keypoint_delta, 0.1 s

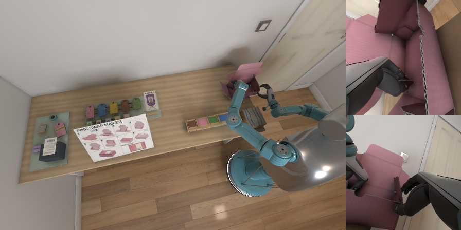R 721 1069 711, -38 57 72, 17 -73 67, 41, tips 14 19 124, 20 72 125, 4 77 125. L 532 1126 774, -29 92 25, -63 2 -78, 0, tips 10 -37 123, 21 -48 124, 4 -50 124. Base. Camera 1151, 2 91 41, 100 -2 0

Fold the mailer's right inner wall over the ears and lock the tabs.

R484502501511500507504504499t501502499i501498500m500500499 L500515501500502495501503495t509471487i498519490m500507496 B500500500
